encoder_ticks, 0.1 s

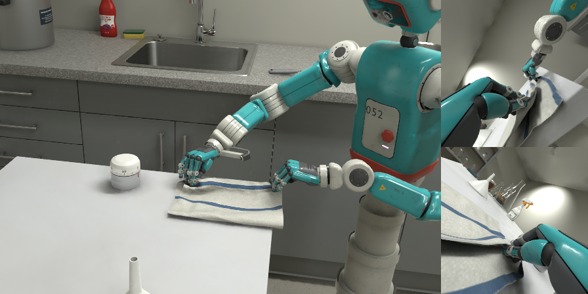R joints 45 41 -46 84 -157 21 -138, 494 -147 936, 54 27 -80, 81 11 58, 0, tips 10 28 83, 11 36 83, 4 27 83, -8 28 80, -18 45 72. L joints 29 30 -46 114 19 -26 22, 377 -24 957, 49 -51 -71, -53 47 -71, 0, tips 13 -28 83, 16 -34 83, 3 -27 83, -8 -29 81, -18 -30 72. Torso joints 381. Camera 996 592 1452, -55 -71 -43, -80 60 4
2554,2513,1523,3005,260,2292,482,0,10,28,83,11,36,83,4,27,83,-8,28,80,-18,45,72,2379,2384,1528,3340,2265,1748,2299,0,13,-28,83,16,-34,83,3,-27,83,-8,-29,81,-18,-30,72,381

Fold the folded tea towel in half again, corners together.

2574,2524,1502,2977,288,2267,471,0,12,47,75,13,25,79,3,24,81,-8,28,80,-18,45,72,2378,2376,1522,3333,2259,1755,2294,0,12,-46,76,13,-23,78,3,-24,81,-8,-29,81,-18,-31,72,381
